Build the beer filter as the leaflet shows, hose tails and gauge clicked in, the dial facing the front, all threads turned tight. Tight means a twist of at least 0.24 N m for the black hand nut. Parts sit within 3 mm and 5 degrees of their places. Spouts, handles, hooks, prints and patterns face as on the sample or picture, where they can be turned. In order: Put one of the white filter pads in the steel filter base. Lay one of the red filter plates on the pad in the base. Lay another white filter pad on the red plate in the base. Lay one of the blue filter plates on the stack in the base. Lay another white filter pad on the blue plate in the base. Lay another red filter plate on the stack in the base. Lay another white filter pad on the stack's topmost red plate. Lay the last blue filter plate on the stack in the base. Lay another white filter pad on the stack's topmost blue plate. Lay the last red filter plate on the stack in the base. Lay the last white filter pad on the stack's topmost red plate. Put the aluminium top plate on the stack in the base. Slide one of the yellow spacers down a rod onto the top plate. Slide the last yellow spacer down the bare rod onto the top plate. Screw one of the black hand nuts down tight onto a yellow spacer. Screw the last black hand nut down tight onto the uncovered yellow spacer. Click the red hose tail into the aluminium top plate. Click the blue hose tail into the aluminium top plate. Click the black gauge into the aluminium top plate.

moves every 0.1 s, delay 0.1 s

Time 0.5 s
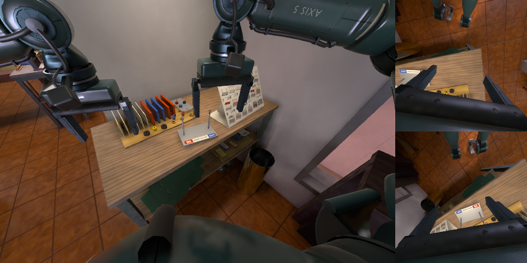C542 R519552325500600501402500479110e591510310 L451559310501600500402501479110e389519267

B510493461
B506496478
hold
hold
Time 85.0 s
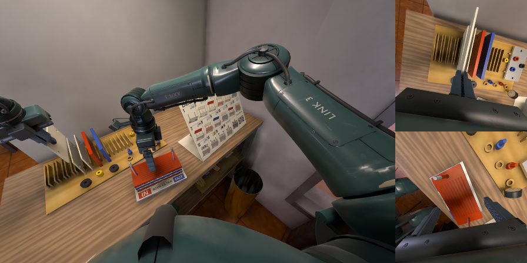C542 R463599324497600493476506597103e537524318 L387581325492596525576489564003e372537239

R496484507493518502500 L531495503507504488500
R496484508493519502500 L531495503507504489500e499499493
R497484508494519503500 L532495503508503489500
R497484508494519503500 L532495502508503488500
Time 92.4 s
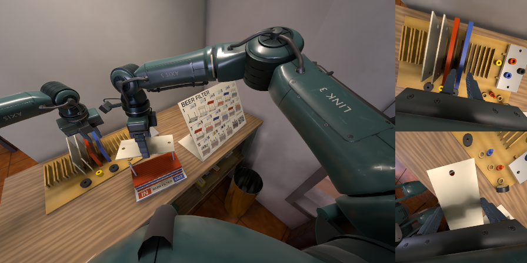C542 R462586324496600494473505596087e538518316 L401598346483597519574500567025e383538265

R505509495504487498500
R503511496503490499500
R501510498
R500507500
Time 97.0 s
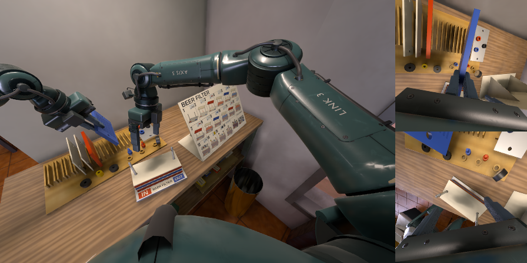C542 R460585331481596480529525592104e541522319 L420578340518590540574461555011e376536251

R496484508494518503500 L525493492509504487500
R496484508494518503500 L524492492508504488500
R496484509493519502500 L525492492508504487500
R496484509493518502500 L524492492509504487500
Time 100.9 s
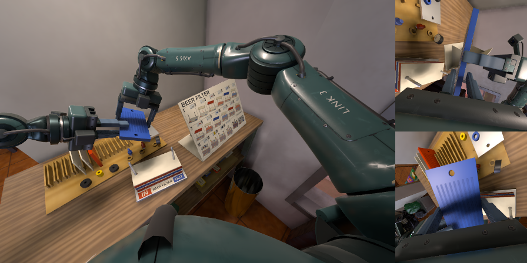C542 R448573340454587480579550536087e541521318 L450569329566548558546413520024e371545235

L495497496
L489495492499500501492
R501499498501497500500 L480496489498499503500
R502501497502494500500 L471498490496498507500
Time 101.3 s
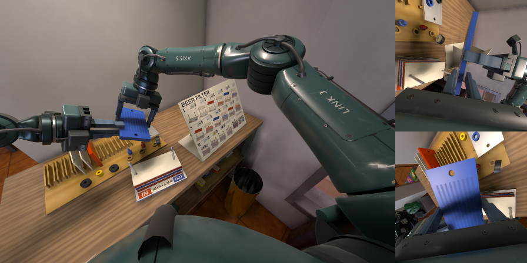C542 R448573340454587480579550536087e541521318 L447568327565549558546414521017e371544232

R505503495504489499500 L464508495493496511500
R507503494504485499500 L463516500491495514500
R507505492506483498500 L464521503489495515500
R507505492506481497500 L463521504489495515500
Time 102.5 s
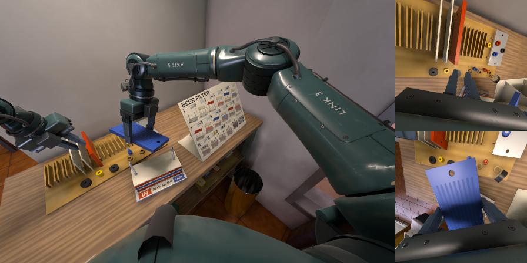C542 R456580331478595478534528590087e539522318 L401590328509593535575471560016e371541237

R507505493507481498500 L464517502490495515500e503500517
R507505493506481498500 L467516502491495514500e504500517
R507505493506481498500 L476512502493496511500e504501513
R507504493506482498500 L484507501496498507500e502500509
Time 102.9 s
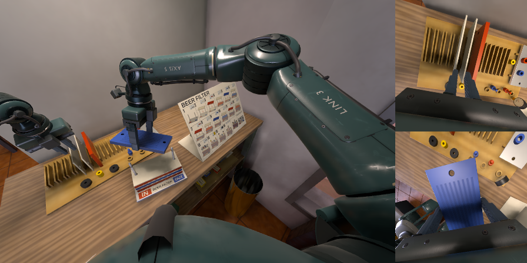C542 R459583328487598483509518598087e538520317 L387597329487597522574495567016e373541244

R507504493507482498500 L492503500498499503500
R507504493507482497500
R507505493507481497500
R506505493506481498500e499493497
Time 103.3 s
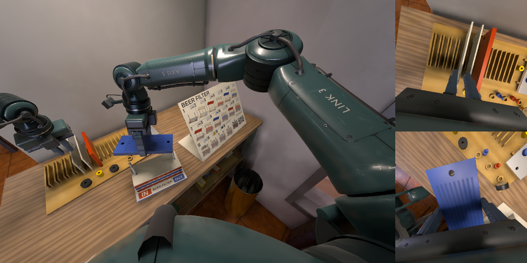C542 R461585325494599491483508598087e538519317 L384598330482597519573500568016e374541246

R506505493506482498500e500493497
R506506493506483498500
R504508495505487498500
R503510497503491499500
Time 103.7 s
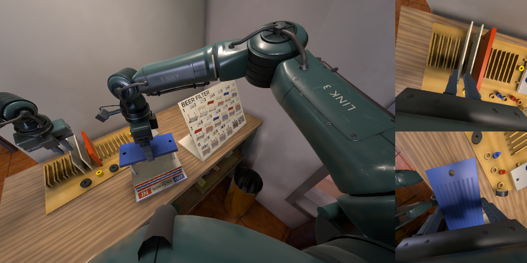C542 R464587322499600499459500591087e538516316 L384597330482597519573500568016e374541246

R502509498501495499500
R501507499
hold
R499501500
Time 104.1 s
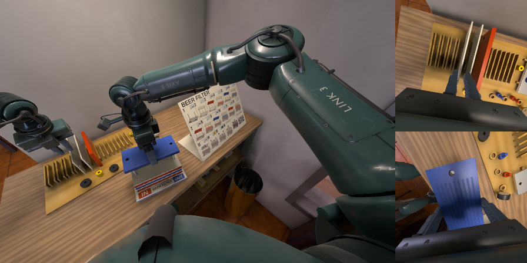C542 R465591322500600500453500588087e538517316 L384597330482597519573500568016e374541246

hold
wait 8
L500504499
R501500500 L501508499
R501502500 L501513499500501500500
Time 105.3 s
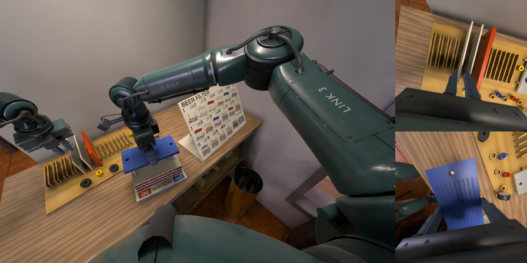C542 R464591322500600500453499588087e537518316 L384598330482597519573500568016e374541246

R500506500 L501517500
R500511500 L500519500
R500517500 L500518500
R500525500 L500513500
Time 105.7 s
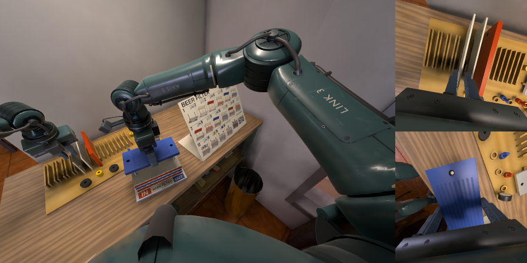C542 R464594322500600501453499588087e537519317 L384605329483597519574500567016e374544246

R500531500 L500508500500500500484
R500530499 L500503500
R500524500
R500514500
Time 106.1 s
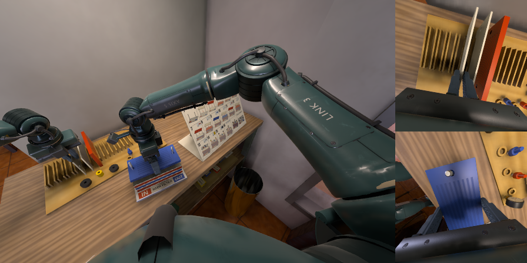C542 R464605322500600500453500588087e536525318 L384608329483597519574500567005e374545247

R501507500500500500516
hold
hold
hold
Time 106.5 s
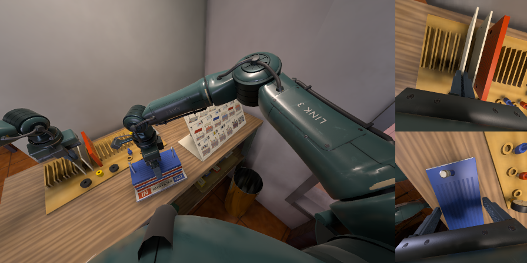C542 R465610322500600500453500588102e535528318 L384608329483597519574500567003e374545247

hold
L500496500
R500499500 L500490500
R500494500 L500480500
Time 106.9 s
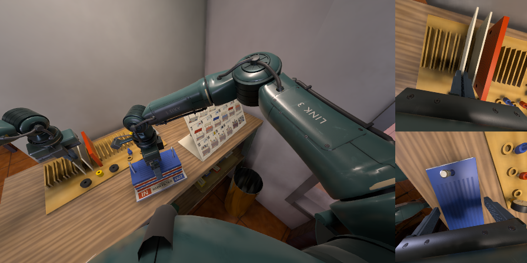C542 R465609322500600500453500588103e535528318 L384607329483597519574500567003e374545247

R499487500500502500500 L500472500
R499481502498506501500e501495500 L500464499e499486499
R499478504497510501500e505489499 L501459500
R498479506495514502500 L504462500501501499500
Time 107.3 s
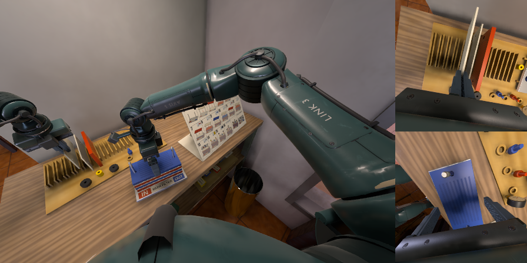C542 R464603322499600499458501591103e536525318 L384595329483597520574500567003e374541246

R497481507494517502500 L509467500502501497500
R496485507493518502500 L515477500504502494500
R496485508493519502500 L522484501505503491500
R496485507494518502500 L527490501507504489500
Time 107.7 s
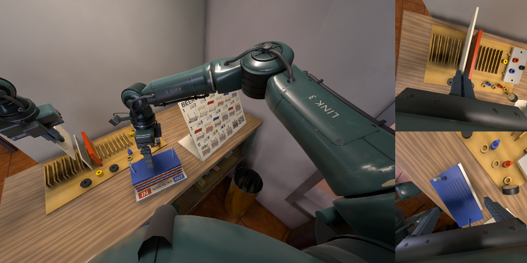C542 R463596325495599491481508598103e538523318 L389583329489597524575493565003e374537245

R496485508494519503500 L530493501508504488500
R496485508494518503500 L531495501508504488500
R497485508493518502500 L532495501508504488500
R497485508493518502500 L532495501508504488500
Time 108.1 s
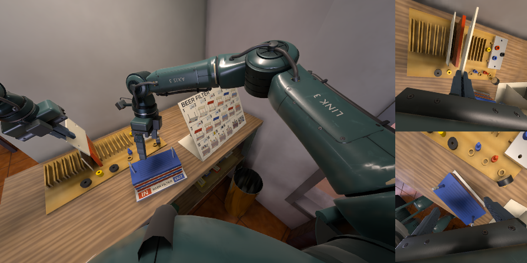C542 R461590328488598484507517598103e540523319 L401580330506594534576473559003e372538241

R496484508494518502500 L531495500508504488500
R495484508494518502500 L531495500507504488500
R495484508494518502500 L531494500507504488500
R496485508494519502500 L531494501508504488500
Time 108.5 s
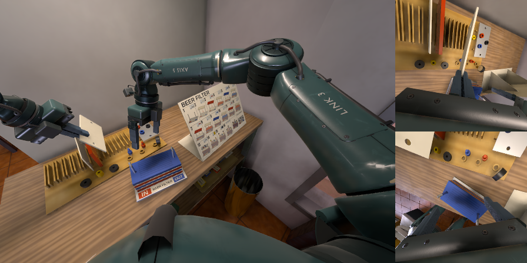C542 R460583332480596479532527591103e541522319 L414577330524587543573454551003e372540238

R496485508494519502500 L531493501509504488500
R496484508494518503500 L531493500508504488500
R496484509494518503500 L530493499508504488500
R496484509493518502500 L531494499508504488500
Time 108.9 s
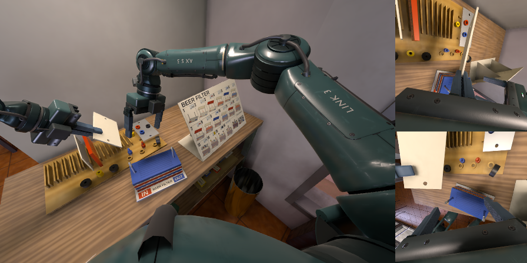C542 R458577335470593477553536577103e543521319 L427575330541576551566437541003e371542235

R496485509493518502500 L531493500508504488500
R496485509494518502500 L531493500508504488500
R496484510494518502500 L531493500508504488500e500501501
R496485509494517502500e503490497 L527493499507504489500
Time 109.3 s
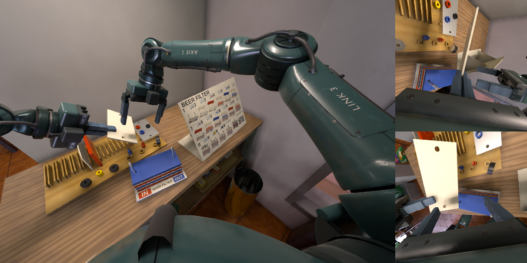C542 R456570339462590477570544556103e545519319 L440572329556561556555422530003e371544234

R496486508494517502500e504492498 L523494499506504491500
R497490506496512502500e503495499 L516496499504502493500
R499494504498507501500e502498500 L510498500503501496500
R499497502499503500500 L504499500
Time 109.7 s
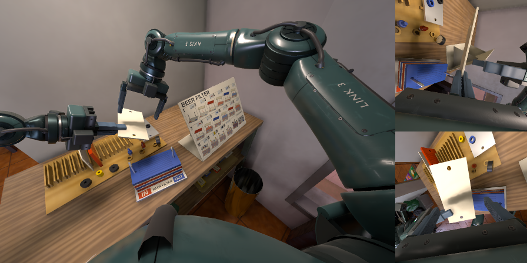C542 R455565342455587479578550538103e546516318 L449570329565550558546414522003e371544235

L501499500
R500501500500500500500 L500500500
R500500500
R500500500500501500500 L501500500
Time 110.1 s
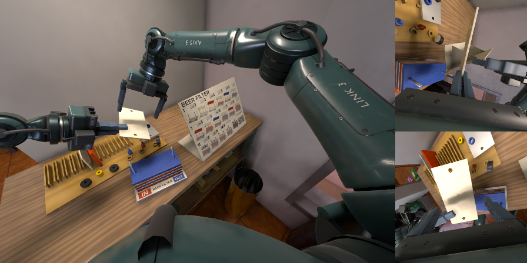C542 R455565342454587480579550536103e547516318 L450569329565549558546414520003e371545235

hold
hold
hold
L500500500500500499500
hold
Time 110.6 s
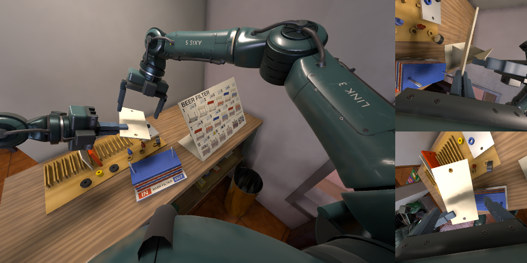C542 R455564342454587480579550535103e547516318 L450569329565549558546414520003e371545235

R500501501
hold
hold
hold
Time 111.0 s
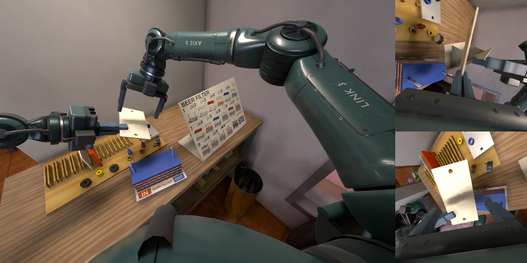C542 R455565342454587480579550535103e547516318 L450569329566548558545413521003e371545235

R498503499
R495506499500499500500
R490511498
R487514498500499501500
R487515498
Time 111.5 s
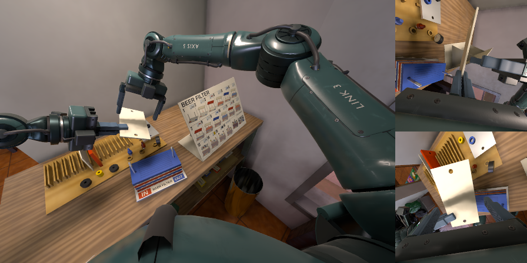C542 R453567342455587479579550536103e544518318 L450569329566548558545413521003e371545235

R491513498
R495509498
R498505499
R499502500
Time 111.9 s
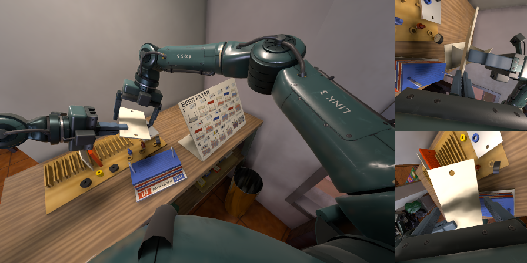C542 R449572341454586479578551536103e541521318 L450569329566548558545413521003e371545235

hold
hold
R500499500500500500477
hold
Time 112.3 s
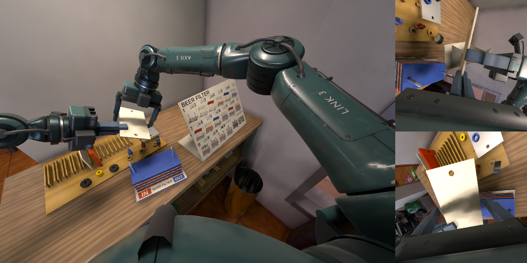C542 R449573341454586479578551536103e541521318 L450569329566548558545413521003e371545235

hold
hold
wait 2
R500501500500500500492 L499500500500500500522
hold
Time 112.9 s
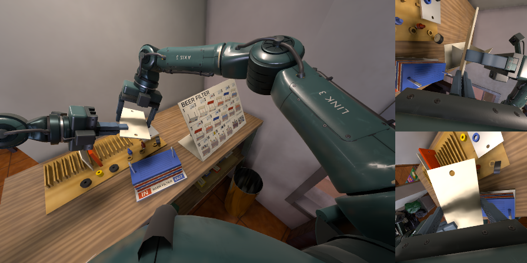C542 R448573341454586479578551536087e541521318 L450569329566548558545413520003e371545235

R500500500
hold
hold
hold
